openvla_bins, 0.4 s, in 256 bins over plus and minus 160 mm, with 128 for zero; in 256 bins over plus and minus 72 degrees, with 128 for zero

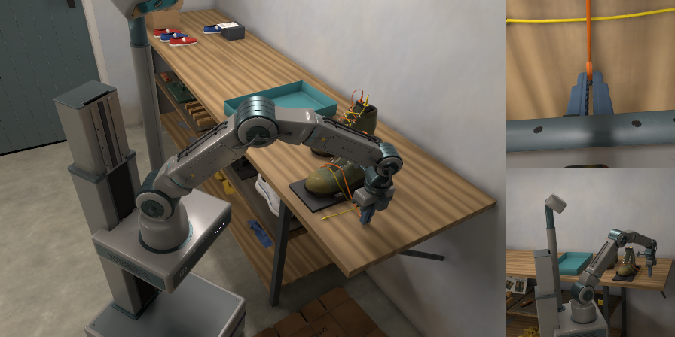R 332 149 1108, -4 77 64, 88 -27 38, 5. Base. Camera 820, 4 -78 -62

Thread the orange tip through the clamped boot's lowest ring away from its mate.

129 136 133 128 128 128 42 128 128 128
